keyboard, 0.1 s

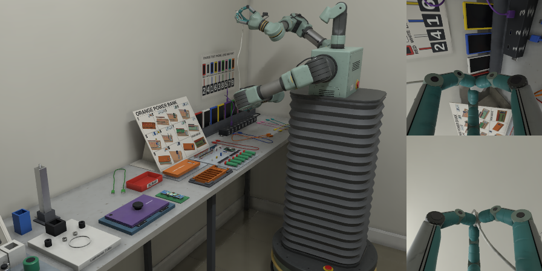R 186 -14 2199, -77 -41 49, -36 91 19, 10, tips 0 -6 132, 14 8 132, -14 8 132. L 195 484 2184, -80 36 48, 51 83 23, 9, tips 0 11 133, 10 -1 132, -12 -9 134. Base. Camera 679, 0 29 96, 100 0 0

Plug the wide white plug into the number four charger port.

R> x10 L> z7 thumb 0 9 2 index 9 -5 2 middle -9 -5 2
